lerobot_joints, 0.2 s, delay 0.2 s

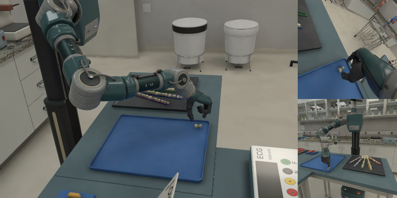R joints 50 45 -71 96 53 -46 14, 554 -96 53, -1 -1 -100, 79 61 -1, 24, tips 15 20 124, 15 74 126, 6 43 73, -10 41 63, -22 39 59. Torso joints 825. Base. Camera 651 -1130 687, -24 85 -47, 97 24 -6
{"j1.pos": 49.7, "j2.pos": 44.9, "j3.pos": -71.4, "j4.pos": 95.8, "j5.pos": 52.8, "j6.pos": -46.3, "j7.pos": 14.2, "grip.pos": 25, "thumb_x.pos": 14.6, "thumb_y.pos": 20.0, "thumb_z.pos": 124.2, "index_x.pos": 15.0, "index_y.pos": 73.9, "index_z.pos": 125.6, "middle_x.pos": 5.9, "middle_y.pos": 43.3, "middle_z.pos": 73.4, "ring_x.pos": -10.2, "ring_y.pos": 41.0, "ring_z.pos": 63.5, "little_x.pos": -21.8, "little_y.pos": 39.5, "little_z.pos": 58.6, "t1.pos": 824.7, "forward.pos": 0.0, "left.pos": 0.0, "turn_left.pos": 0.0}

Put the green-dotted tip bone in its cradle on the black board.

{"j1.pos": 55.8, "j2.pos": 42.0, "j3.pos": -74.1, "j4.pos": 81.5, "j5.pos": 92.9, "j6.pos": -50.3, "j7.pos": -46.5, "grip.pos": 25, "thumb_x.pos": 14.8, "thumb_y.pos": 19.9, "thumb_z.pos": 124.2, "index_x.pos": 14.9, "index_y.pos": 73.7, "index_z.pos": 125.1, "middle_x.pos": 5.9, "middle_y.pos": 43.5, "middle_z.pos": 73.7, "ring_x.pos": -10.2, "ring_y.pos": 41.1, "ring_z.pos": 64.9, "little_x.pos": -21.2, "little_y.pos": 39.4, "little_z.pos": 59.4, "t1.pos": 824.5, "forward.pos": 0.1, "left.pos": 0.0, "turn_left.pos": 0.0}
